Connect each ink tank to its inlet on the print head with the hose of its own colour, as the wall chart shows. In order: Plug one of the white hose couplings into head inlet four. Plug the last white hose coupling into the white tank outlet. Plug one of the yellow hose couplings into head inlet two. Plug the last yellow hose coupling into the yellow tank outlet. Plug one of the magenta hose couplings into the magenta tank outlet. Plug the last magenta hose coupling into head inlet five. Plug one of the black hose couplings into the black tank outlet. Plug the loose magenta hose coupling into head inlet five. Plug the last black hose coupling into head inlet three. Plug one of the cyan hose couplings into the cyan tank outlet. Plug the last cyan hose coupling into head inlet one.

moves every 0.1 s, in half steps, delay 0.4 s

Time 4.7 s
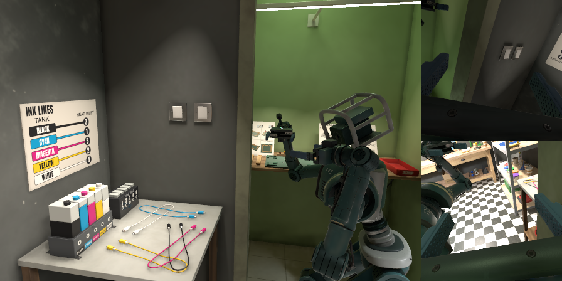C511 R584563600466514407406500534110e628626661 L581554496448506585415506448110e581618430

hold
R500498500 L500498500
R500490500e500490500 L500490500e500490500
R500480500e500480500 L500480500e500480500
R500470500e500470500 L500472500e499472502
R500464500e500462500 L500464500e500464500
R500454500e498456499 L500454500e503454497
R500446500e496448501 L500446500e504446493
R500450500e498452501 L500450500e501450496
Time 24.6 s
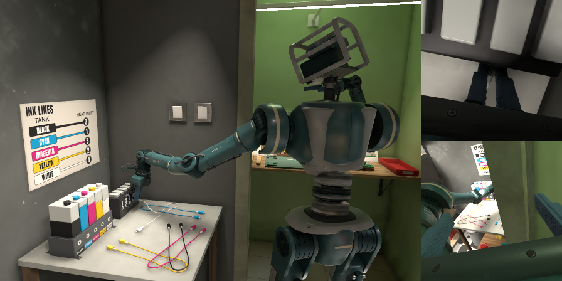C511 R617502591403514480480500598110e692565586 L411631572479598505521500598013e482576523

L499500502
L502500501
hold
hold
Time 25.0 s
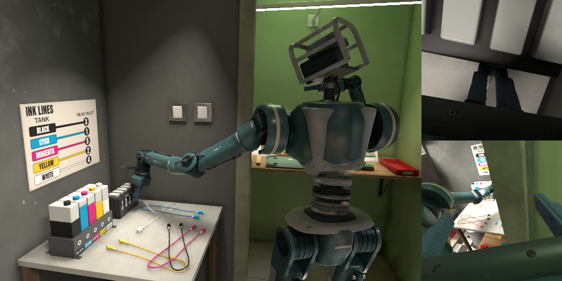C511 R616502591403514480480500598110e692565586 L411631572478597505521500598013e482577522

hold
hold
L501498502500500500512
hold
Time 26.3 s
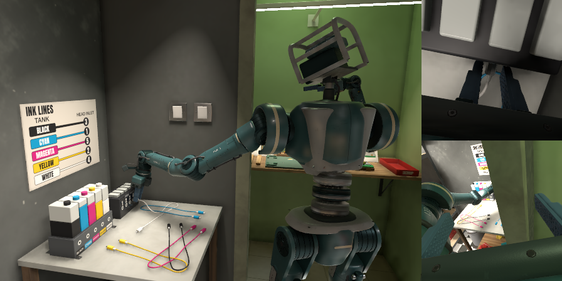C511 R616502591403514480480500598110e692565586 L412630572476597506521499598025e482579519

L559492407515454498500
L558500394516446496500
L554502395516444496500
L539502405514440494500
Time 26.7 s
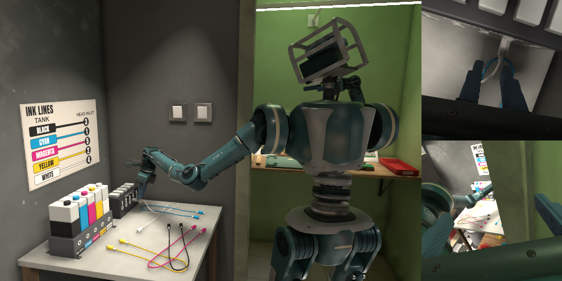C511 R616502591403514480480500598110e692565586 L420624564472595511509491599025e485587502

L521502421512436493500
L507502433511436493500
L502502436509436492500
L501504440510436495500
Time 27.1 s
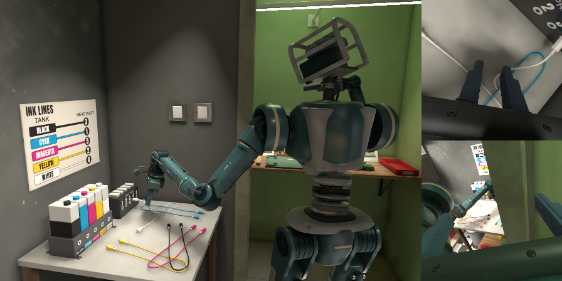C511 R616502591403514480480500598110e692565586 L431624545470595511475481595025e495595488

L501508442509438497500
L501510448507446496500
L500510456507454498500
L501508469504468499500
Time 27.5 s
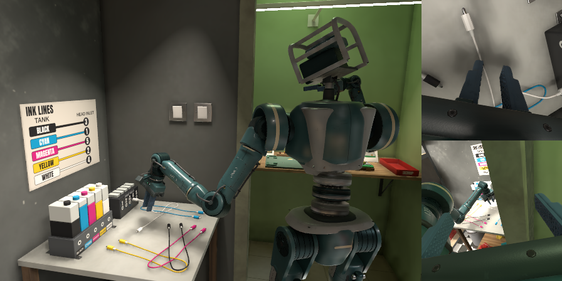C511 R616502591403514480480500598110e692565586 L432624529471596505430475567025e505602486

L499504481502480501500
hold
L501502498
hold
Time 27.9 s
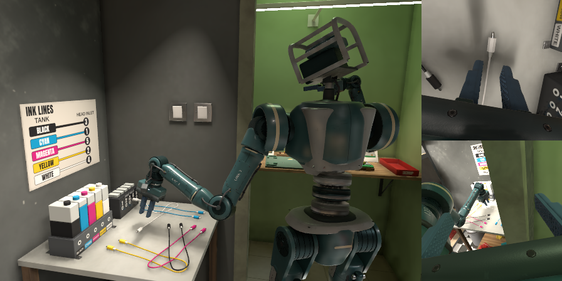C511 R616502591403514480480500598110e692565586 L432626520472596500411474539025e510605487

hold
L498504501497500497500
L495510503493498494500
L489518507486498490500
L486528511479498487500e462480516
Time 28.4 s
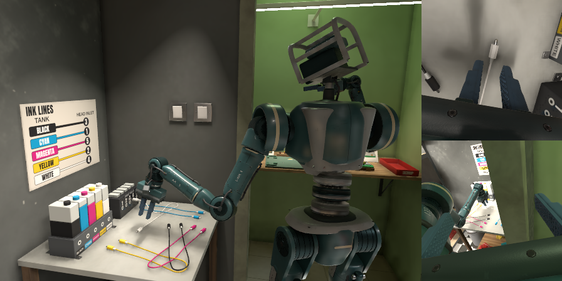C511 R616502591403514480480500598110e692565586 L432626518472596499410474535025e510605488

L485536508474498484500
L487540502474496484500
L491538495477496487500
L494534492484498491500
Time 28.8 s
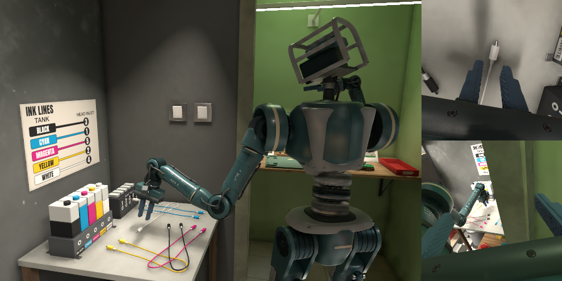C511 R616502591403514480480500598110e692565586 L431629519476597494409479535025e507604489

L498526493491500495500
L499516496
hold
L500502500
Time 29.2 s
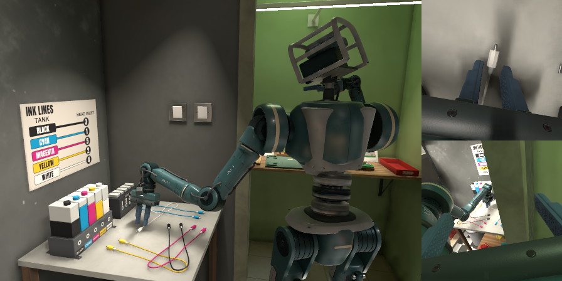C511 R616502591403514480480500598110e692565586 L428638520488596474406498535025e498599495

hold
L500500500501500498476
hold
hold
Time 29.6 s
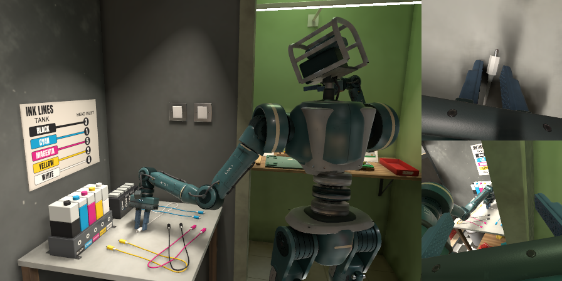C511 R616502591403514480480500598110e692565586 L428640519489595472406500535025e498599495

hold
hold
hold
hold
hold
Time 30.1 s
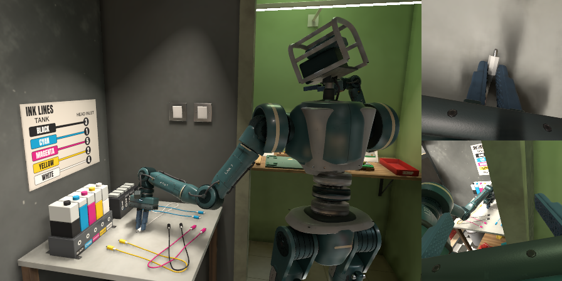C511 R616502591403514480480500598110e692565586 L428640519490595472406501535013e498598496

L500492500505500504500
L498480501511504505500
L494472500513514506500
L487470500513526504500
L479480502508542500500
L470490502502554499500
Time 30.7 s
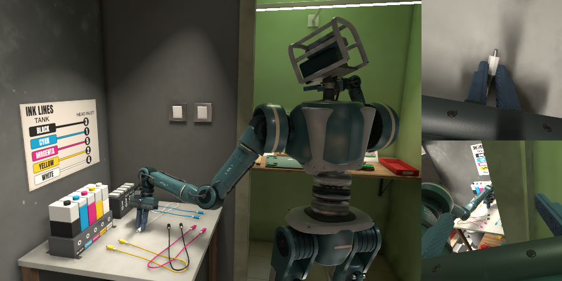C511 R616502591403514480480500598110e692565586 L428639519488596474406498535012e499599494

L468496501501560498500
L468494503499560498500e479476471
L470494502498560499500e479474473
L470494502498560501500e482476476
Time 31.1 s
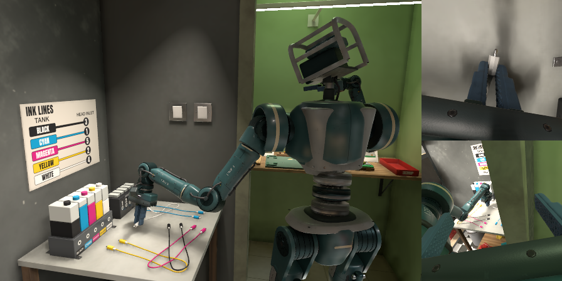C511 R616502591403514480480500598110e692565586 L425634519482597485418493556012e498597489

L470494502498560501500
L468494503497560503500
L468494503494560505500
L470494502494560507500
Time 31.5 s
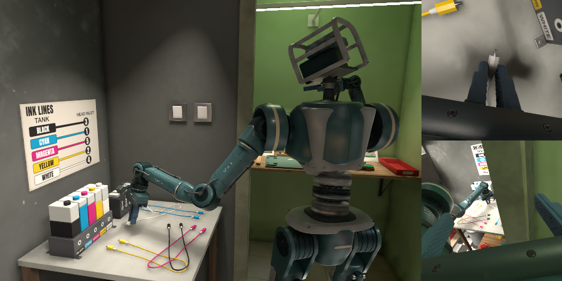C511 R616502591403514480480500598110e692565586 L419633520478597492445495584012e494593485

L475496501496552507500
L477498501496542505500
L479500502497528503500
L482502503498516501500
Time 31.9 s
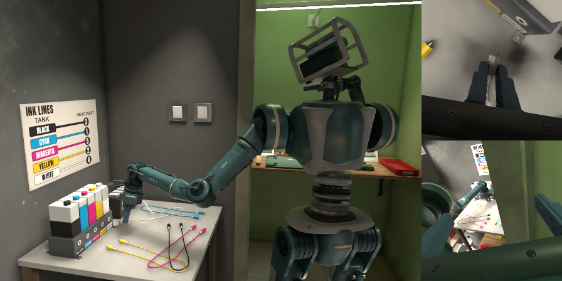C511 R616502591403514480480500598110e692565586 L411632521474596501493497600012e490587480

L491502503499506502500
hold
hold
hold
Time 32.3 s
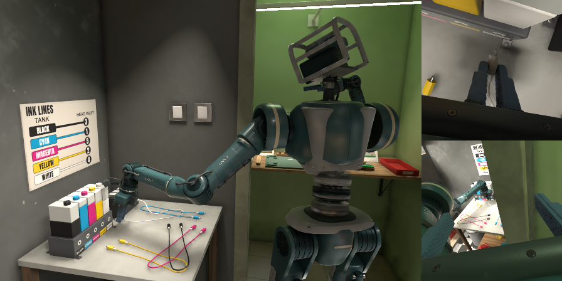C511 R616502591403514480480500598110e692565586 L407631521471596506520500598012e488585480

L495498496499502498500
L489494495499502496500
L484494497499502496500
L485498502
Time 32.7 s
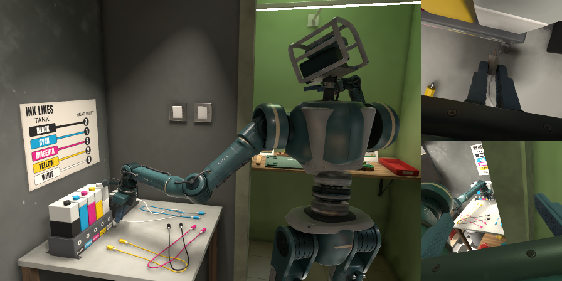C511 R616502591403514480480500598110e692565586 L406632521471595506521500598012e488585480

L484500504
L485500502
L482500503
L480500504
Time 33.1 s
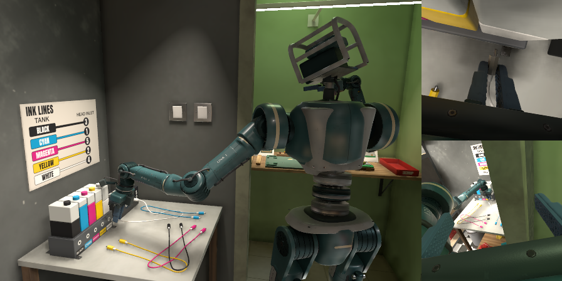C511 R616502591403514480480500598110e692564586 L403631521473596506523500597012e485582482

L477500506
L474500505
L478500504
hold
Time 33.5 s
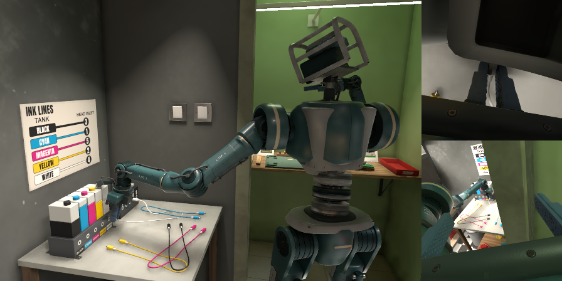C511 R617502591403514480480500598110e692564586 L402631521475597506523500597012e483580485

L484500504
L491500502
L496500501
L500500500
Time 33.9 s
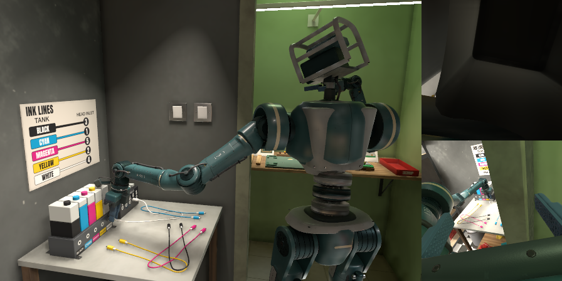C511 R617502591403514480480500598110e692565586 L400631521476597505522500597012e482579487

hold
hold
hold
L500500500500500500512
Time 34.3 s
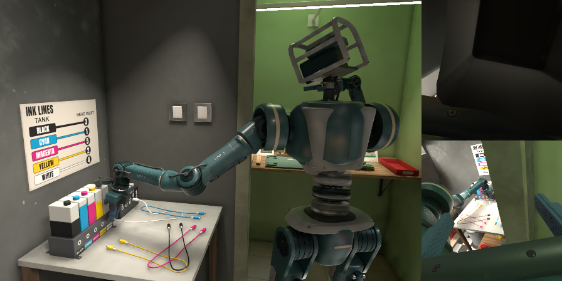C511 R616502591403514480480500598110e692565586 L400631521474596506523500597013e483580485

hold
hold
hold
hold
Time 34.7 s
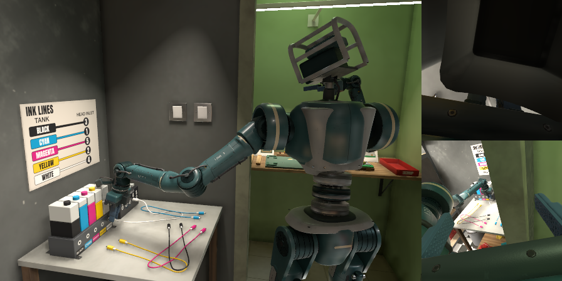C511 R616502591403514480480500598110e692564586 L400631521473596506523500597013e483580485

hold
hold
L507488498
L515478492499502502500
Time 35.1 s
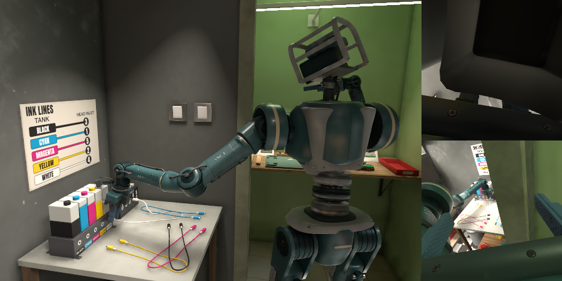C511 R616502591403514480480500598110e692564586 L400631521473596506523500597025e483580485

L530468476499506504500
L547468453497510503500
L558478430494516505500
L562494416493522504500
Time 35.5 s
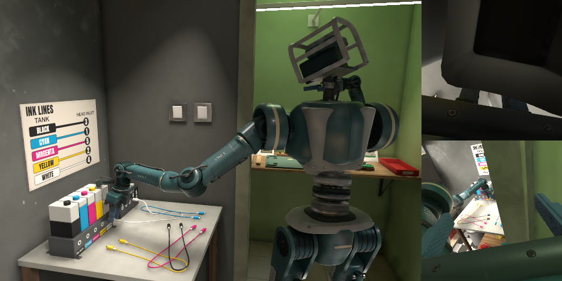C511 R616502591403514480480500598110e692565586 L401629521473596506523500597025e484581482

L559506413493522504500
L552510424493520504500
L537512446495514503500
L522510467496508501500
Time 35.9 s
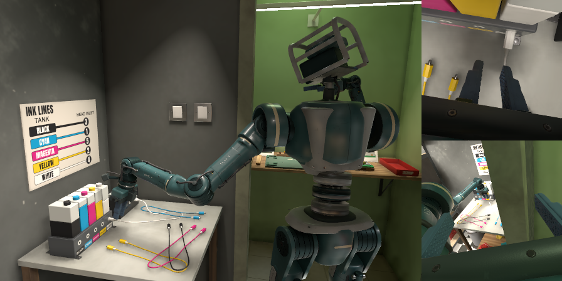C511 R616502591403514480480500598110e692565586 L412624510470595506532504595025e495585467

L510506486498504501500
hold
hold
hold
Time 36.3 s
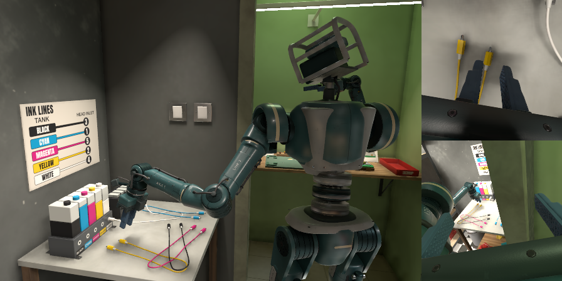C511 R616502591403514480480500598110e692564586 L421626496468595506543509590025e505587457

L498510499501498498500
L496522499
L492540500505496497500
L489554503507496498500
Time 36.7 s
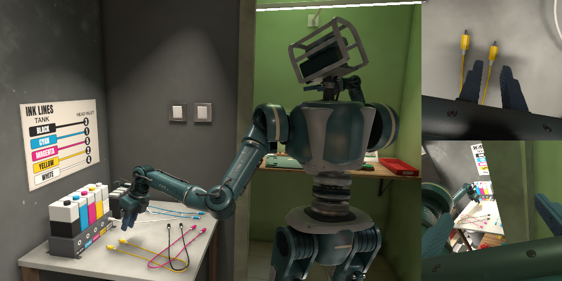C511 R616502591403514480480500598110e692565586 L422626495468594505544510589025e506587457

L488554505511498497500
L490542505513500498500
L493528504511502499500
L496516501
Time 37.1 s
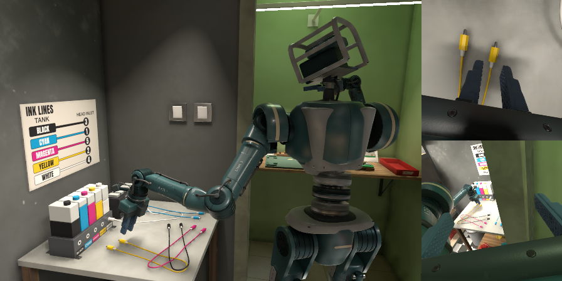C511 R616502591403514480480500598110e692565586 L421633495469595507542507590025e506589459

hold
L500502500
L500502500500500500476
hold
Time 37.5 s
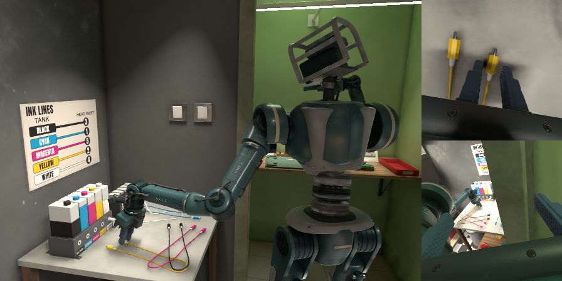C511 R616502591403514480480500598110e692564586 L418641496470594514543500590025e506591461

hold
hold
hold
hold
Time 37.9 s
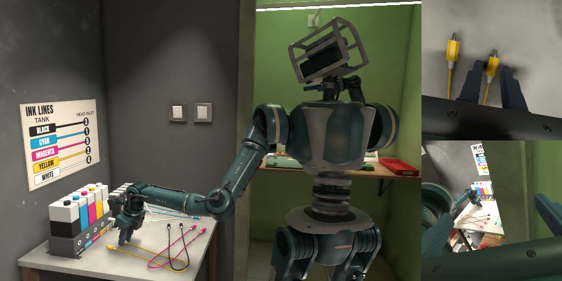C511 R616502591403514480480500598110e692564586 L418641496470594514543500590020e506591462

hold
L502490499498500499500
L506474495496500499500
L510448495491498502500
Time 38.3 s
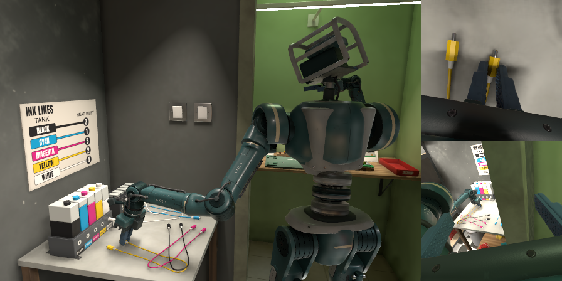C511 R616502591403514480480500598110e692565586 L418641496470594514543500590013e506591462

L515430498489498501500
L513430527491494502500
L507442561494492500500e469486514
L498468591498490499500e459494534
